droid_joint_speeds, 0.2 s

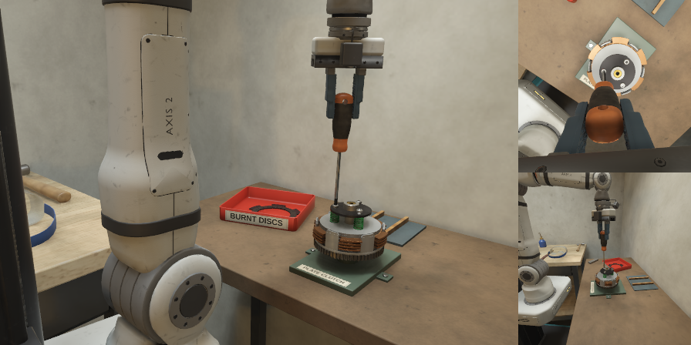R joints -7 -5 101 1 83 -44, 433 51 288, 1 2 -100, 78 -62 0, 31. Torso joints 392. Camera -158 -445 384, 61 75 -26, 78 -63 2

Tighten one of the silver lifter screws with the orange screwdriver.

[-0.03, -0.02, 0.03, -0.03, -0.04, 2.27, 1.00, 0.000]
